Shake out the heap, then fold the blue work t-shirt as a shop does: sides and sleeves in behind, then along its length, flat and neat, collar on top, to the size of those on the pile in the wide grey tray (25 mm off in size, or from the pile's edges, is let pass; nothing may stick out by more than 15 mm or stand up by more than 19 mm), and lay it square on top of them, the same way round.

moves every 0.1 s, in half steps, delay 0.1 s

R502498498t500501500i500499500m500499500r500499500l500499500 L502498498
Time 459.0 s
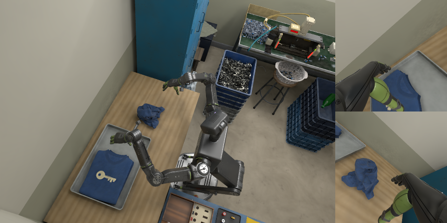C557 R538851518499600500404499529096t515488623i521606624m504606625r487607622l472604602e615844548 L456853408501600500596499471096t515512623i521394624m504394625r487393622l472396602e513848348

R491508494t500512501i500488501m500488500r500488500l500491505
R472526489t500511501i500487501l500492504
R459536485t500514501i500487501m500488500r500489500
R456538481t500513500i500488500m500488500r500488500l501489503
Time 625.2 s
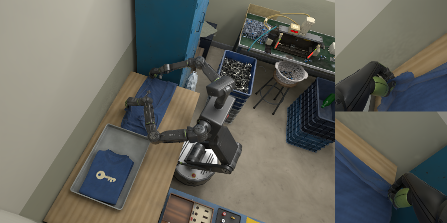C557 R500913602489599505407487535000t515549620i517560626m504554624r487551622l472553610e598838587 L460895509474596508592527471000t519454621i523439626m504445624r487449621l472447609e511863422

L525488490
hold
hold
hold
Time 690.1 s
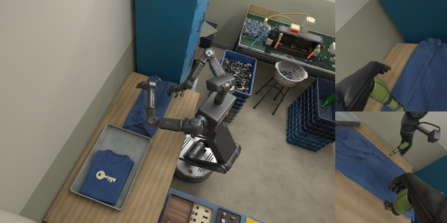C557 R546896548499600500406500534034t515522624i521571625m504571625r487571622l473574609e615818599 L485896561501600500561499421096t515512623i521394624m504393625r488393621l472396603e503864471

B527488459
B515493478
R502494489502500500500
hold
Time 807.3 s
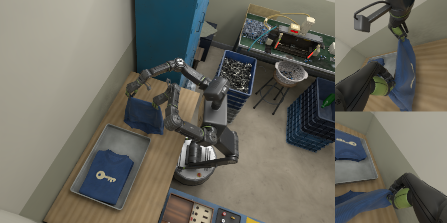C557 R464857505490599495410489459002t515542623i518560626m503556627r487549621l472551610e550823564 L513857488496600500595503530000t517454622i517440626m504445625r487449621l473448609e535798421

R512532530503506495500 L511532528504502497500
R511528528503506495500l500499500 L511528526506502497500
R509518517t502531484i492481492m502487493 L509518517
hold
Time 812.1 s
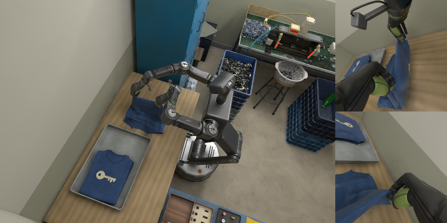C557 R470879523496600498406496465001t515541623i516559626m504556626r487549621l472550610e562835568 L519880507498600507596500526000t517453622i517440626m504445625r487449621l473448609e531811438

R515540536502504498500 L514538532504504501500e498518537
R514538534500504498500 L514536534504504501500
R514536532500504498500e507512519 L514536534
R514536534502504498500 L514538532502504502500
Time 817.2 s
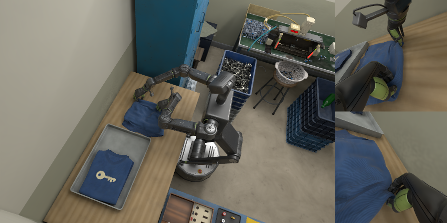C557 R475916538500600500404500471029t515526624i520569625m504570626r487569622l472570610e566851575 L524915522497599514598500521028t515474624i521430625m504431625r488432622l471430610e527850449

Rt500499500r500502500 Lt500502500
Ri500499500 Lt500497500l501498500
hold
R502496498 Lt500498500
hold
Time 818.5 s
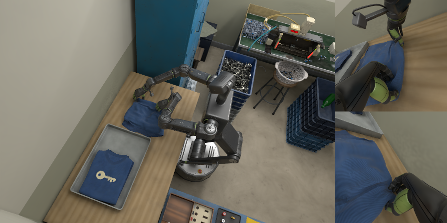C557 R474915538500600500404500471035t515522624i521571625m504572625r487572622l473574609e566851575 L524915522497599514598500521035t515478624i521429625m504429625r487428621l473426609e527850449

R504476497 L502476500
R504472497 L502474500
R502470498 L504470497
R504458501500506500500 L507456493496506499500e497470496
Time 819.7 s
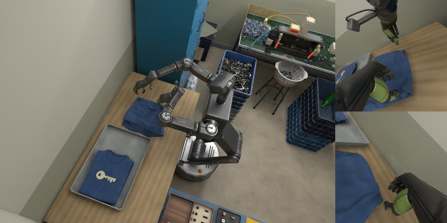C557 R476890539500600500401500488035t515522624i521571625m504572625r487572622l473574609e568836579 L527889518500600507600500503035t515478624i521429625m504428625r487428621l473426609e526834444

hold
hold
L502498498
R504498497
hold
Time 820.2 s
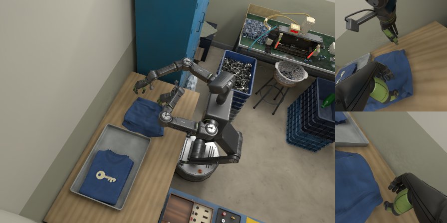C557 R476890539500600500401500488035t515522624i521571625m504572625r487572622l473574609e568836579 L527889519500600507600499503035t515478624i521429625m504428625r487428621l473426609e526834444

hold
B500501499
B500505493
B499513480
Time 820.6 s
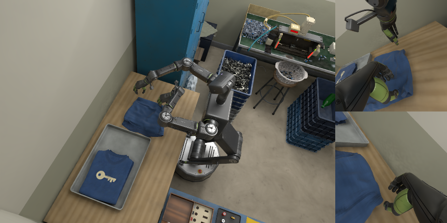C557 R476890540500600500401500488035t515522624i521571625m504572625r487572622l473574609e569836578 L527889519500600507600500502035t515478624i521429625m504428625r487428621l473426609e526834444

B499523465
B499532452
B499539442
B500543434
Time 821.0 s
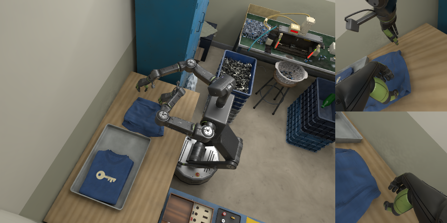C557 R483890547500600500400500502035t515522624i521571625m504572625r487572622l473574609e579836573 L530889520501600507599500489035t515478624i521429625m504428625r487428621l473426609e519834446

R502498500 B500547428
B500548427
B500547429
B500544432
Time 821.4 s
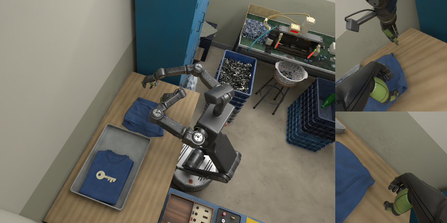C557 R494890558500600500403500523035t515522624i521571625m504572625r487572622l473574609e594836562 L535889521503600506595499467035t515478624i521429625m504428625r487428621l473426609e508834451

B499539440
B499533450
B500524463
B500515476
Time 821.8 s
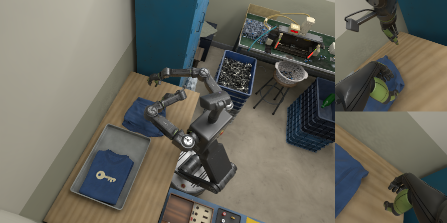C557 R504890563500600501408500538035t515522624i521571625m504572625r487572622l473574609e603836553 L538889520504600506588499453035t515478624i521429625m504428625r487428621l473426609e501834456

B500506490
hold
hold
hold
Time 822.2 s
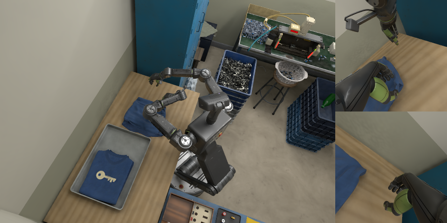C557 R505890565500600500408500540035t515522624i521571625m504572625r487572622l473574609e604836552 L539889521504600506588499452035t515478624i521429625m504428625r487428621l473426609e500834457

hold
hold
hold
hold
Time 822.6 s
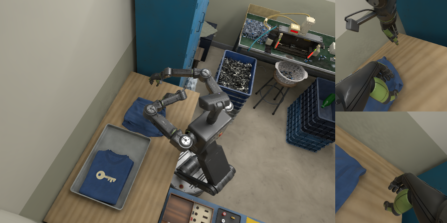C557 R505890564500600500408500540035t515522624i521571625m504572625r487572622l473574609e604836552 L538889521504600506588500452035t515478624i521429625m504428625r487428621l473426609e500834457

hold
R512496486500498500500t500502500i500499500m500499500r500498500l500498500 L471496475500502500500t500498500i500501500m500501500r500502500l500502500
R521496472t501509498i500496499m500497499 L443496451498506502500t501491498i500504499m500503499
R524494465500498500500t500503500i500498500m500499500 L430496439498508502500t500497500i500502500m500502500
R524494465500496500500t501509498i500495499m500497499 L430496439498506502500t501491498i500505499m500503499e449496418
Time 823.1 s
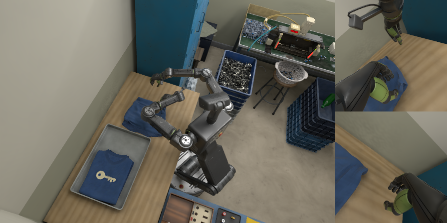C557 R508889561500600500408500539028t515527623i521569625m504570625r487570622l472572609e608835553 L531889514503600505586500449028t515473623i521431625m504430625r487430621l473428609e492834446

R525496469500496500500t500500501i500500501m500499500 L431496441498506502500t500500501i500500501m500501500e456490414
R525496469t500497501i500501500 L433496443496506503500t500503501m500499500
R525496469500498500500i500503501m500501501 L433496443496506501500m500499501
R525494469500496500500 L433496445498506500500i500499500
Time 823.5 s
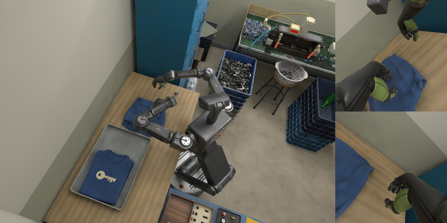C557 R513889554499600501407499537027t515527624i521568625m504569625r487570622l472572609e613834555 L516889502502600503584500445027t515473624i521431626m504431625r487430621l473428609e483833427

R527496469500496498500e519490505 L433496443498506502500
R525496467500496500500e515490503 L433496443496506503500
R525496469498496500500 L431496443498506502500
R525496469 L433496445498506502500
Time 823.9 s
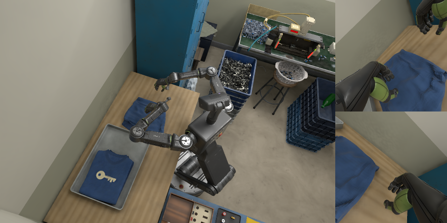C557 R518888548500600501406499534030t515525624i521570626m504570626r487570622l472572609e618833556 L501888489501600502581500441029t515475624i521431625m504431626r487430621l473428609e480834405

R525494469500498500500 L433496445496506503500e504504408
R524496465500496500500 L436496449498506502500e509504415
R514504443500496498500 L447502475498506502500e508504452
R504510418500496498500 L456510504
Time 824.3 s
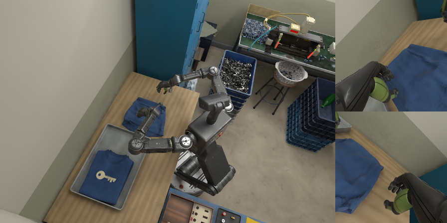C557 R523888540499600500405499532030t515525624i521570626m504570626r487570622l472572609e620832557 L486888478500600501578500438029t515475624i521431625m504431626r487430621l473428609e482835389

R499514405e459498489 L461514519500504500500
R497510405500496500500e459494489 L461512521
R497514405e450502485 L463512519500502500500
R499516405498496500500e448508481 L463512519500502500500
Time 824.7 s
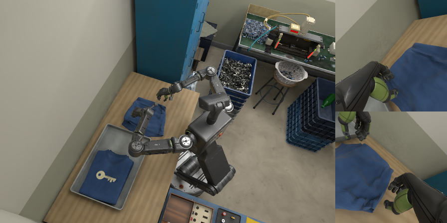C557 R523891520500600500404500529030t515525624i521570626m504570626r487570622l472572609e610832554 L477891482500600500577500436029t515475624i521431625m504431626r487430621l473428609e481836390

R499512405e445506477 L463510519500504502500
R501512404500496500500e442506474 L463512519500504502500
R499512405500496500500e437506467 L463512519
R499512405e436508463 L463512519500502500500
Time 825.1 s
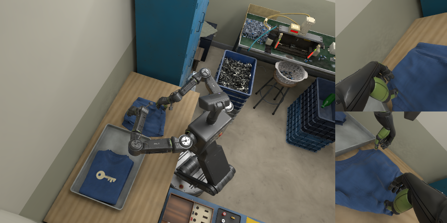C557 R523894500500600500404500527030t515525624i521570626m504570626r487570622l472572609e598833548 L468894486500600500575500434029t515475624i521431625m504431626r487430621l473428609e481837393

R499512405500496500500e435508457 L463510519500504500500
R499512407 L465510519
R499512407500496500500 L465512519502504502500
R499512413 L465510519
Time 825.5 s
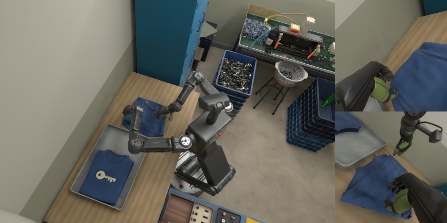C557 R522898479500600500403500525030t515525624i521570626m504570626r487570622l472572609e584835537 L459898490500600500573500432029t515475624i521431625m504431626r487430621l473428609e480839397

R501506447 L480506512
R503500481 L495498505
hold
hold
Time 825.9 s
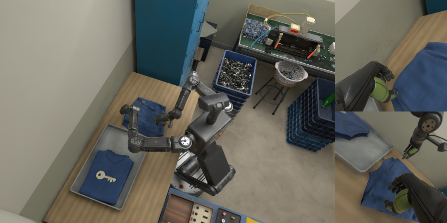C557 R522899469500600500403500524030t515525624i521570626m504570626r487570622l472572609e579837533 L455899492500600500573500431029t515475624i521431625m504431626r487430621l473428609e480839399

hold
L502498498
R502500502
L506498499
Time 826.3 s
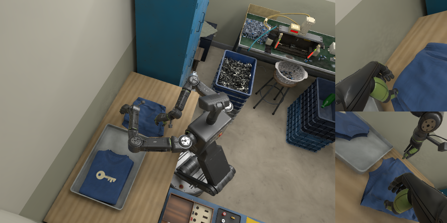C557 R522899470500600500403500524030t515525624i521570626m504570626r487570622l472572609e579837533 L455899492500600501573501431029t515475624i521431625m504431626r487430621l473428609e480839398

L506498501
R502498502
hold
hold
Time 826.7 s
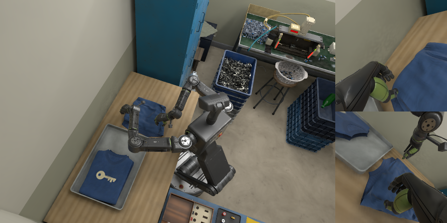C557 R522899470500600500403500524030t515525624i521570626m504570626r487570622l472572609e579837533 L456899492500600501573501431029t515475624i521431625m504431626r487430621l473428609e480839398

R501518492t500503499i500497499m500498499r500496500l500496500e493526495 L499516496498498500500t500497499i500502499m500502499r500504500l500504500e499496506
R499540484500502500500t501512497i500493498m500496498e488556490 L497536492498494500500t501488498i500507499m500504499e499496504
R500550480t500505499i500497499m500498499e489570484 L495546493500492500500t500495499i500502499m500502499e497518505
R500550480500502500500t501512497i500494499m500497499e493574483 L495546493500492500500t501488497i500506499m500503499e501528504
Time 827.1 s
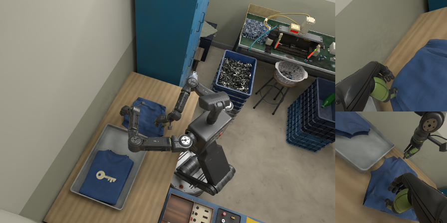C557 R521906467500600500403500525018t516533623i521565624m504567624r487566622l472569609e578846531 L455906491500600500575500434018t516467623i521435625m504433625r487434621l473432609e480840399

R498546480500502502500t501518494i500490498m500495499e497570482 L495542493500492500500t499501500i500500501m500501500e498522502
R501542482500502502500t502520493i500489497m500494499e498564480 L497540492500494500500t500493498i500504499m500503499e501518506
R502526487t499493503i500503501m500502501r500496500l500495500e500540488 L499522496500496500500t499504502i500498501m500499501r500504500l500505500
R501508496500502500500t498482506i500508503m500503502r501500500l500499500 L502506498t499507502m500500501r500500501l500501500
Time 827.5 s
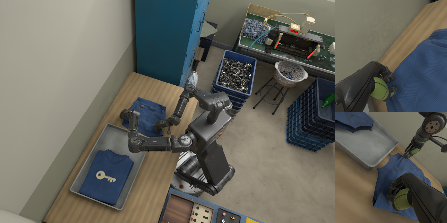C557 R521915464500600500403500526000t517546619i521558623m504562624r487565622l472567609e577859528 L453914489500600500578500437012t516463622i521438624m504435624r487435621l473433609e480844400

Rr500501500 Lr500499500l500499500
hold
Rt500496501i500501500l500501500
Rt500497501
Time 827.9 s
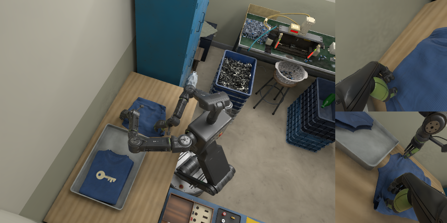C557 R521915464500600500404500527022t515528625i521565626m504566625r487566622l472567609e577859527 L453914489500600500578500437021t515471624i521435625m504435625r487434621l472432609e480844400

L502496502
hold
L504496501
hold
Rt501499500
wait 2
R504500499 L502500502500500498500
R504502499498500498500
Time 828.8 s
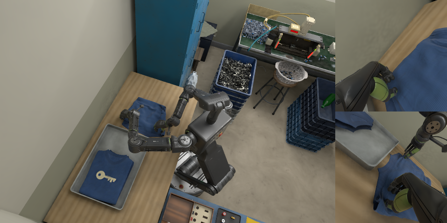C557 R521915464500600500404500527023t515528625i521565626m504566625r487566622l472567609e577859527 L454914490501600500578499437021t515471624i521435625m504435625r487434621l472432609e480844400

R502504500 L502500500498500498500
R502502502500500498500t500499499 L502502500
R502502502 L502502500
R502500500
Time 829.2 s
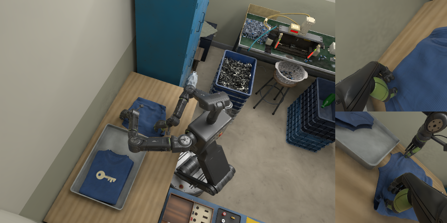C557 R521916464502600499404502527022t516528624i521565626m504565625r487566622l472568609e577860527 L453915490502600499578498437021t515471624i521435625m504435625r487434621l472432609e480845401

Rt499499500 L502500500
R504502499t500501500i500498500m500499500r500494500l500494500 L502502500
Rt500505499i500496499m500498499 L504502499
R502502502t501509498i500494498m500497499 L504502499
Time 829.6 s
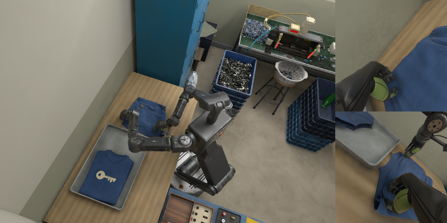C557 R521917463502600499404502527020t515529623i521564625m504565625r487562622l472563609e577860527 L453916489502600499578498437021t515471624i521435625m504435625r487434621l472432609e480845401

R502502502r500497500
Rt501510498i500495499m500497500l500499500 L502502500t501497500i500501500m500501500r500506500l500506500
Rt501510497i500494499m500496499 Lt501493498i500504499m500502499
Rt500508498r500498500l500498500 Lt501488497i500506498m500503499
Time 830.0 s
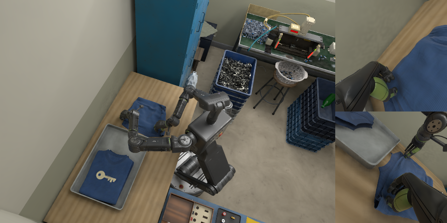C557 R521917464502600499404502527005t517540621i521557624m504562625r487559622l472561609e578860527 L453916489502600499578498437018t515469624i521437625m504436625r487438621l472436609e480845401

R504500499t500502500i500497500r500497500l500497500 Lm500503499r500503500l500503500
R504502499t499496502i500500501 L502500502
Rt499494503i500501501m500499501r500497500l500498500 Lt500498500i500501500
R502500500t499494502i500502501l500498500 L502500500t500501501i500500501
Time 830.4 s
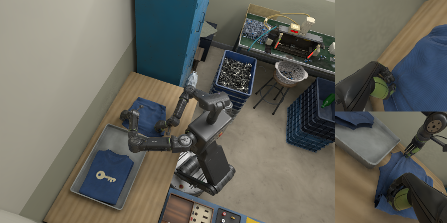C557 R521917464501600499404502527003t516540622i521555624m504560624r487556622l472558609e578860527 L453917490502600498578498437006t516461622i521441624m504438624r487441621l472439609e480845401

Rt499495502r500498500 Lt500503501i500499501r500501500l500501500
Rr500498500l500498500 Lt500503501m500500501
Rt499496502 L504500499t499503501r500502500l500502500
Lt499503501i500498501
Rl501499500
R504502499m500499501r500499500 L502500500
Ri500501501l500499500
Rl500499500 Lt500502501
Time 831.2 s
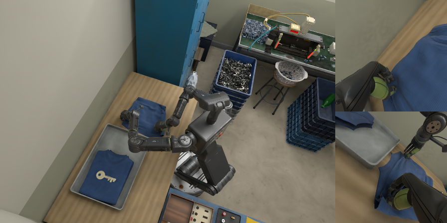C557 R521917464501600499404501527004t515538623i521555625m504558625r487553622l472555609e578860527 L453917489502600499578498437011t515465623i521440625m504438625r487443621l472442609e480846401

Rm500499500r500499499l500499500
R504500499i500501501r500498500l500499500 Lr500501500
Rl500499500 L502502502m500501500l500501500
R504502499r501500500
Rt500496501i500503500m500501500r500504500l500504500 L504500499r500498500l500498500
Rt500495501i500506500m500503500r500507499l499508500 Lt500502500m500499500r500495500l500495500
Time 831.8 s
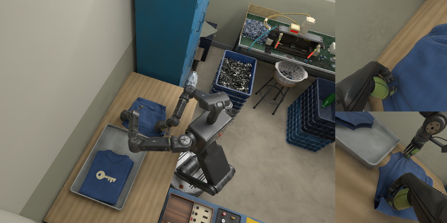C557 R521917464501600499404501527004t515538624i521555625m504558625r488552622l472554609e577860527 L453917489502600499578498437011t515465624i521441625m504439625r487444621l472442609e480846401

Rt500494501i500507500r500510500l500509500 Lr500494500l500494500
Ri500507501m500503501l500507500 Lt500503500i500497501
Rt499493501i500506501m500503501
Rt499494501i501502501m500501501r500499500l501500500 Lt500499500i500499500r500505500l500505500
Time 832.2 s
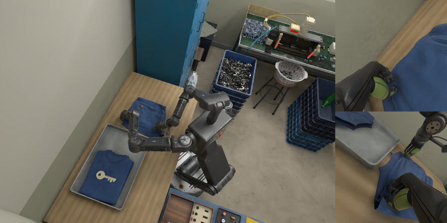C557 R521917464501600499404501527009t515536623i521560625m504560625r488562622l472564609e577860527 L454917489502600499578498437012t515466624i521440625m504438625r487438621l472436609e480846401

Rm500501501r500499500l500499500 Lt500493498i500503499m500502499
Rt500499500i500501500r500495500l500495500 L502502500t501486496i500506498m500504499
Rt500505499i500499499m500499499 Lt502484495i500507498m500504499
R504500499t501509498i500496499m500498499 Lt501488496m500503499
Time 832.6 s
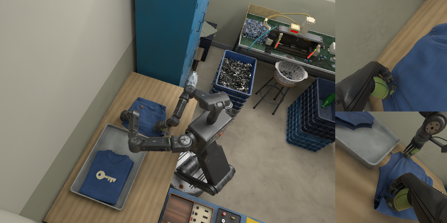C557 R521917464501600499404501527009t515537623i521561625m504559625r488558622l472560609e577860527 L453918489502600499578498437001t516458622i521443624m504441624r487443621l472441609e480846401

Rt501511497i500495499 Lt500493498r500501500
Rt501514495i499492498m500497499 Lt501490496i500507498m500503499l500501500
R502502500t501514494i499491497m500496499r500499500l500499500 Lr500501500
Rt501509496i500493498r500498500l500498500 Lr500501500l501502500
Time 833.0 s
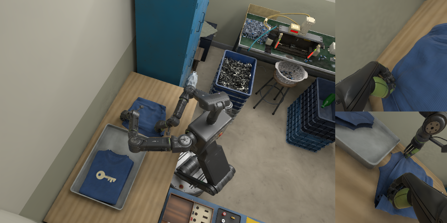C557 R521917464501600499404502527000t516548620i521556624m504557624r488556622l472559609e578860527 L454918489502600499578498437000t516457622i521443624m504442624r487444621l472442609e480846401

Rt501505498i500495498 Lt500491497i499506498r500501500
Rt501503499l500498500 Lt500493498m500502500r500501500
Rt501501500i499497499m500498500r500499500 L502502502t500494498i499505499
Rt501506498i499494498m500497499 Lt501488495i500508497m500504499r500501500
Rt501508497m500497499 L502500500t501486494i500509497r500501500l500501500
Rt503516493i500489496m501494498r500499500 Lt502478489i500514494m501506497
R502502502t503520489i500486494m501493497l500499500 Lt503475487i499515494m501507497r500501500
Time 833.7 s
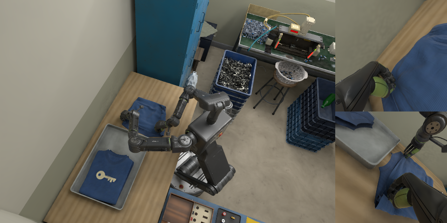C557 R521917463501600499404502527000t515548620i521556624m504556624r488554622l472556609e578860527 L453918489502600499578498437000t516457622i521444625m504443624r487446621l473444609e480846401

Rt503520489m501492497r500499500 Lt503475487
Ri498485494r500499500 Lt503475487i498516494
Li499516493m500507497r500501500l500501500
Rl500499500 L502502500t503474486
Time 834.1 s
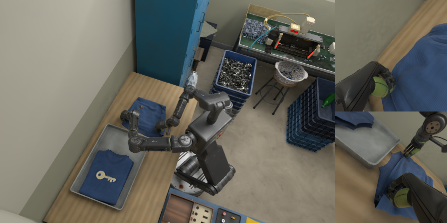C557 R521917464501600499404501527000t516550620i520556625m504556625r488553622l472555609e578860527 L454918489502600499578498437000t516457622i522444625m504444624r487447621l473445609e480846401

R504500499t503519489m500492496r500499500 Li499517493r500501500
hold
Ri500484493
Lm500508497r500501500l500501500
hold
L502500500t504475487
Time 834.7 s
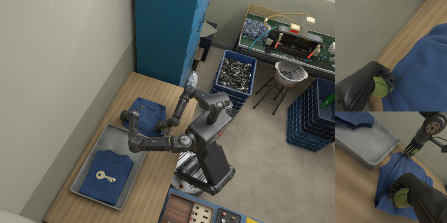C557 R521917464501600499404501527000t515550620i520557625m503556624r488553622l472554609e578860527 L454918490502600499578498437000t515455621i524447624m504444624r487448621l473446609e480846401

R502502500
R502498502 L502498500
R505488503e504510499 L502486502m501510496r500501500l500501500
R505476505e511522502 L503472504
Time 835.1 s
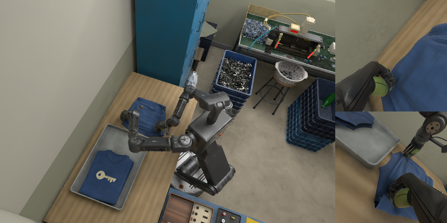C557 R521916464502600500404502527000t515550620i520556625m503556624r488552622l472554609e578861527 L454917490502600498578498437000t514450620i523450623m503443625r487449621l473447609e480845401

R505470505t504519490e511524502 L503464506i497511495
R503470508e508520501 L505464507l500501500
R506472509e507508505 L508466509t505482490
R506472513m501491496r500499500 L508470511i497512494r500501500
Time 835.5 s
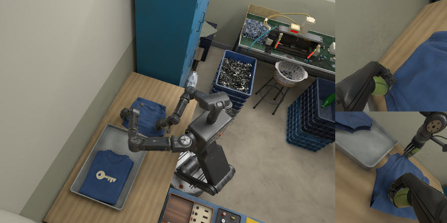C557 R521911465502600499404502527000t515551620i520557625m503556625r488552622l472554609e580865528 L454910491502600499578498437000t513448619i522450623m503444625r487449621l472448609e480843402

R507474515i500483493l500499500 L508474513
R507474515t504519489 L507474515
R509476515 L506474513i500513494
R509476515 L506474511m502510495
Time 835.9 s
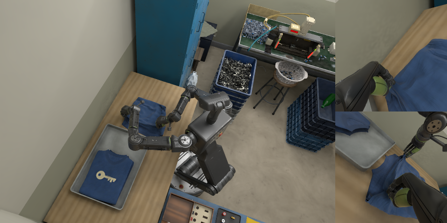C557 R522905469502600499404502526000t515551620i522556625m503555625r488551622l472553609e582862531 L455905494502600499578498437000t511448619i519451623m503443626r487450621l472448609e480841404

R509474515e504476513 L506474513
R507474515e505470515 L506474513
R507476515e507476515 L508474513
R507478515 L508478511
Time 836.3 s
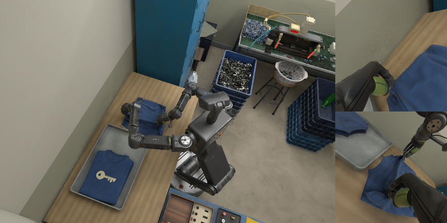C557 R523900472501600499404502527000t515552620i522556625m503555624r488551622l472553609e583857535 L456900497502600499578498437000t511448619i519451623m504443626r487450621l472448609e480839406

R505486507 L505486507
hold
hold
hold
